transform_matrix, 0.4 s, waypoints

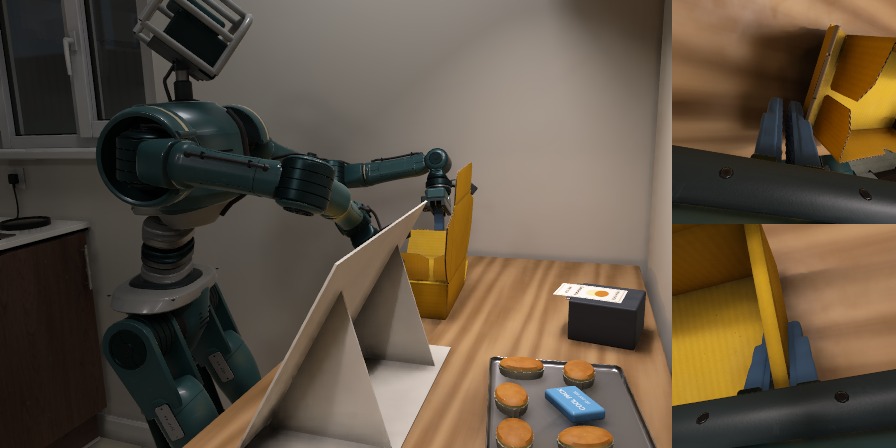R 494 -31 27, 55 -10 -83, -17 -99 0, 10. L 548 321 84, 2 -42 -91, -15 -90 42, 6. Base. Camera 576 -1194 431, -19 96 -20, 98 19 -4
right matrix: 0.816 -0.172 0.552 0.494 -0.142 -0.985 -0.097 -0.031 0.561 0.001 -0.828 0.027; gripper: 0.010
left matrix: 0.989 -0.147 0.019 0.548 -0.125 -0.898 -0.422 0.321 0.079 0.415 -0.906 0.084; gripper: 0.006
base: 0.000 0.000 0.000

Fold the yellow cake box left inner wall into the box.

right matrix: 0.804 -0.170 0.569 0.495 -0.139 -0.986 -0.097 -0.030 0.577 -0.001 -0.816 0.013; gripper: 0.008
left matrix: 0.992 -0.125 -0.025 0.545 -0.111 -0.753 -0.648 0.296 0.063 0.646 -0.761 0.079; gripper: 0.029
